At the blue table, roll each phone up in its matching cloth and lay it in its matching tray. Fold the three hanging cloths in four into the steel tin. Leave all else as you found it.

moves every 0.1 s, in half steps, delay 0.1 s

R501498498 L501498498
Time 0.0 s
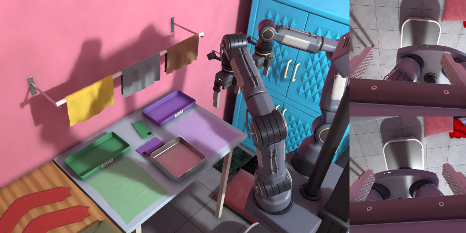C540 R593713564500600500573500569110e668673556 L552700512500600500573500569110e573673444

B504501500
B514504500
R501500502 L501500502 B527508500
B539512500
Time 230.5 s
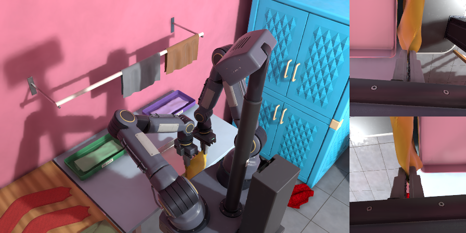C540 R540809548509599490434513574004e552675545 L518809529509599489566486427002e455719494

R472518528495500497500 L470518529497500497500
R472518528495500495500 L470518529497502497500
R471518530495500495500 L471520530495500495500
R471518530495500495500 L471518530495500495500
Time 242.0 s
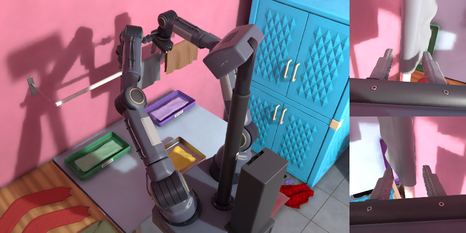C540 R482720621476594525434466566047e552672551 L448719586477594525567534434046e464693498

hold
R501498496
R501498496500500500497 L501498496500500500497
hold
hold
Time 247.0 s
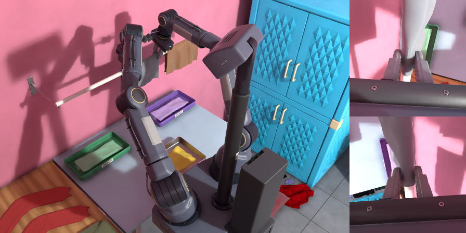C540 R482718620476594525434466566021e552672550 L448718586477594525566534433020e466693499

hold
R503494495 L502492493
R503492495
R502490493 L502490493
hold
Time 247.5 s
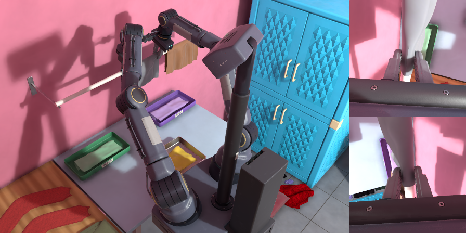C540 R482718620476594525433466566020e552672550 L448718586477594524567533433020e466693499

R502488493 L502488493502500501500
R504488493 L504486493
R504486493
R504484493 L504484493
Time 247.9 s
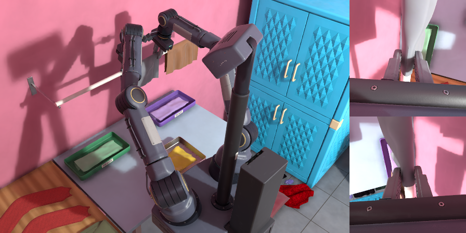C540 R482718620476594524433466566020e553672550 L448718586477594524567534434020e466692498

L504484491
R504482493 L504484491
L504484491
R504482491 L504484491
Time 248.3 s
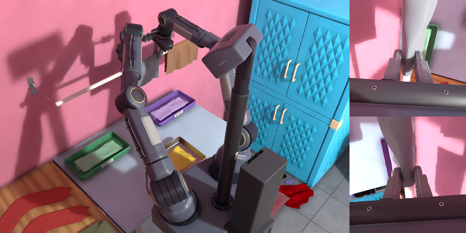C540 R483718620477594524433466566020e553672550 L448717586477594525567534434019e466692498

R504482493 L502488493
R503492495500500500492 L499504498498500501495
R498502501500500500494 L498506501498500501495
R499498498500500500494 L501502498500500500495
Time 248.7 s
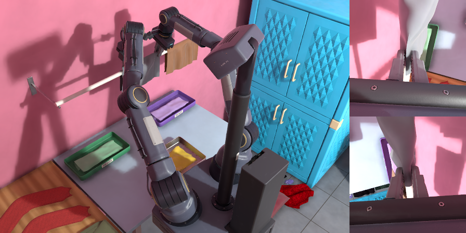C540 R483715620476594525434465566013e553671550 L449715585476594525567535434011e467692499

R501494496500500500494 L502498493500500500500
R501496496500500500495 L501500496
R501496496500500500495 L501498496
R501494496500500500495
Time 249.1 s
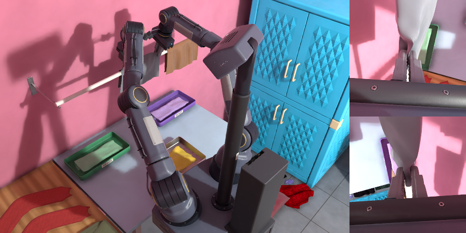C540 R483715619476594525433466566011e553671550 L449714585476594525567535434003e467692499

R501494496 L501496496
L501494496
R503494497
L503496495
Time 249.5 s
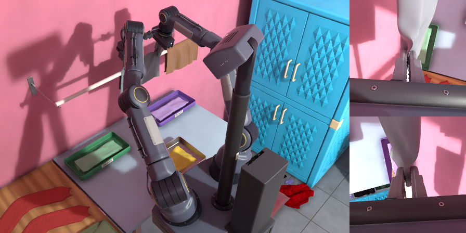C540 R483714619476594524433466566010e553671550 L449714585476594525567534434003e468692499

R501494496 L503496495
L501496496
R501496496
L501498496
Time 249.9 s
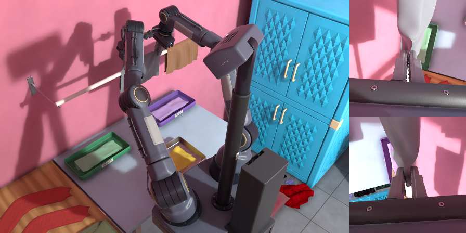C540 R484714619476594524433466566010e553671550 L449713585476594525567534434003e468691499

hold
hold
hold
hold
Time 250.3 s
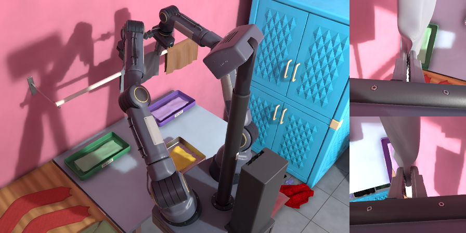C540 R484714619476594524433466566010e553671550 L449713585476594525567534434003e468691499

hold
hold
hold
hold
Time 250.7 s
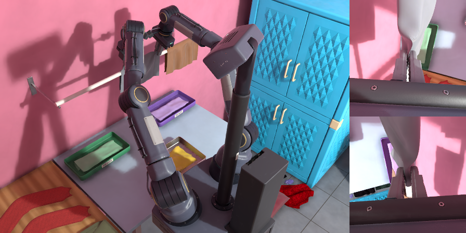C540 R484714619476594524433466566010e553671550 L449713585476594525567534434003e468691499

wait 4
L501498496
R501492496 L501494496
R503486495502500501500 L502486493
R506476492505500503500 L506476490503500503500
R509466487505500503500 L509466487503500505500
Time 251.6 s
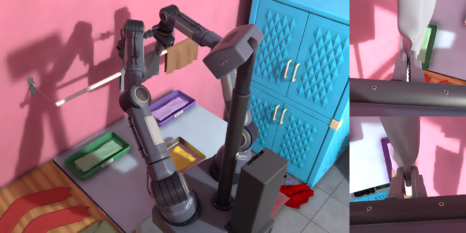C540 R484712619476594525434465566010e554670549 L449712584476594525567535434003e469690499

R511458480503500503500 L512460482503500505500
R515456477503500503500 L517458477503500503500e503486489
R518458475503500503500 L518460473
R521462472 L521464470
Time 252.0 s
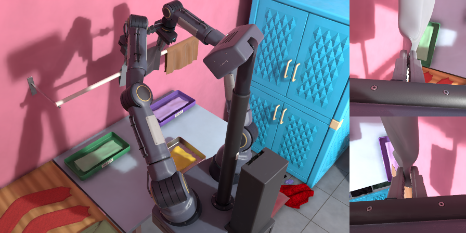C540 R487703615473592528435461565010e559667545 L452703581473592527565538435003e470687496

R528466464 L528466464
R534468456498500499500 L536466455
R540468448 L541468446498500499500
R541470444497498497500 L542472441497498497500
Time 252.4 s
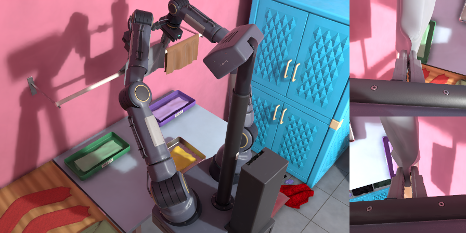C540 R493696608473592528435461565010e567664540 L459696573473592527565538435003e469681488

R540476442 L542476441497498497500
R538482447497498497500 L540482442497498497500
R530490451495496495500 L537492445495496495500
R519502456494492493500 L530504449495492495500
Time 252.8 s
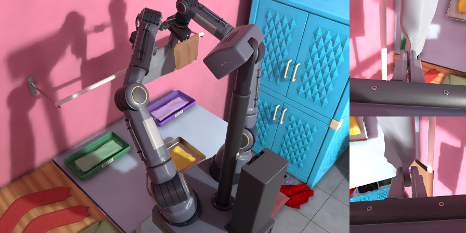C540 R502692596475593525433464565010e576662535 L468692561475594525567535435003e467675479

R507522463494486493500 L524522448494486493500
R497540464494480491500 L523538440494480491500
R486556462494472491500 L524556434493472489500
R478566462493468489500 L523566432493468487500
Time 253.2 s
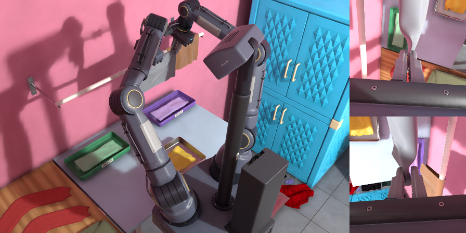C540 R502698588478596518423471557010e578662535 L473698549477596518577529443003e463672469

R472574466493466489500e478500504 L522574436493466487500
R469578469493464489500 L521576441493464489500
R467576469496464491500 L522576444495464489500
R470572473498466492500 L523572453497466490500
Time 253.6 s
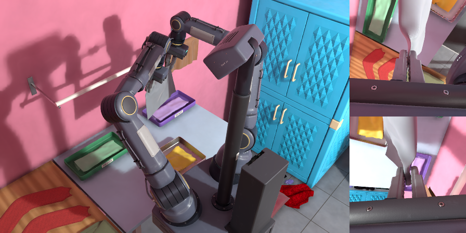C540 R496715581482598507409481536010e572662536 L478715536481598507591520464003e460670459

R471566475498470494500 L520566459498470492500
R471568475498470494500 L521566463498470492500
R469568475498468494500 L522566465498468492500
R468570473498468494500 L522570467498468492500
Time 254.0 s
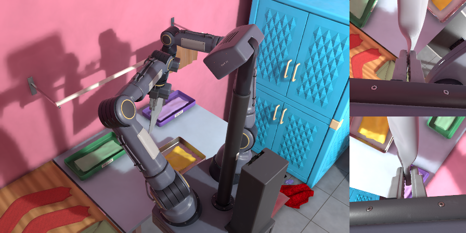C540 R489730576487599502402486514010e565664539 L482730528486599502598514486003e460669454

R468572473501468496500 L521572472500468494500
R468572473501468496500 L522570475501468496500
R468570473501468496500 L523570477501468496500
R469570475501470496500 L520570480500470494500
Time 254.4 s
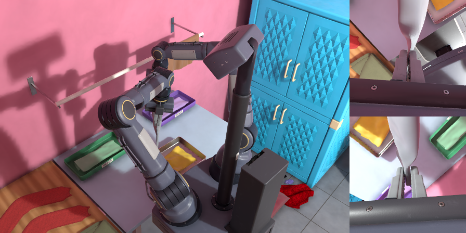C540 R482746571491600499401491489010e556667543 L487746522490599499599510511003e460669454

R468572473501470496500 L520572482500470494500
R471572475501472498500e448520508 L519572487501472496500e490512525
R472572474501472498500 L518572489501472496500e489514530
R475570476501474498500 L516570492503474495500e492514531
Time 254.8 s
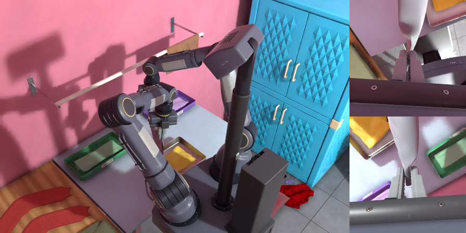C540 R475762566494600498406494468010e545671545 L491762519494600497594507532003e459671460

R477568477501476498500 L515568494503476497500e495514535
R478568479503476497500 L517568495503476497500
R480566478503476497500 L515566496503476495500
R479568477501476498500 L514568496501476496500
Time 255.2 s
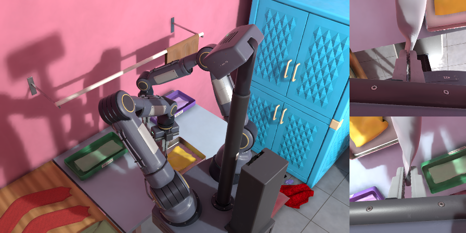C540 R470777561498600499413497450009e535677547 L494777518497600498587504550003e458674468

R482570478501478498500 L512568499501478498500
R483566482502480499500 L511566501504480499500
R485558483502482499500 L511558501503482497500
R490548486502486499500 L509550502501486498500e500524539
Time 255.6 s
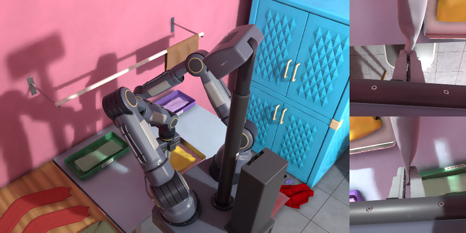C540 R465793557500600500423499437007e525685548 L496792518499600499577501563003e460679478

R493536489502490499500 L504536501502490499500
R496520493500494500500 L504520501502494499500
R499508496 L504508499
hold
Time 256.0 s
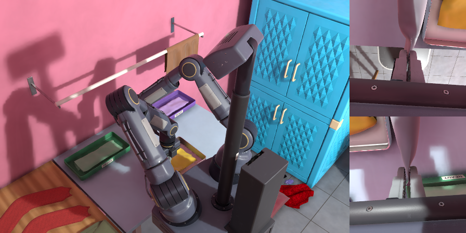C540 R464800555500600500427500432007e522688549 L497799519500600500573500568003e460682483

hold
hold
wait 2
L502498501
R502500499
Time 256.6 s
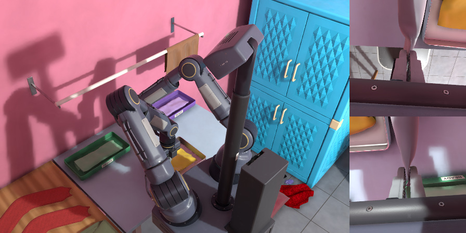C540 R464800555500600500427500432007e522689549 L497799519500600500573500568003e460682483

hold
R502498499 L500500500
hold
R502498499
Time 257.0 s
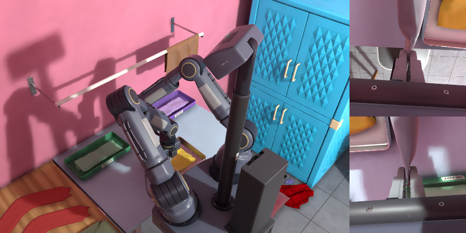C540 R464800555500600500427500432007e522689549 L497799519500600500573500568003e460682483

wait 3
R499500496502500499500 L499502496
R496504493 L496506493
R490510486501498498500 L493510487502498499500
R487516483503498497500 L488516485503498497500
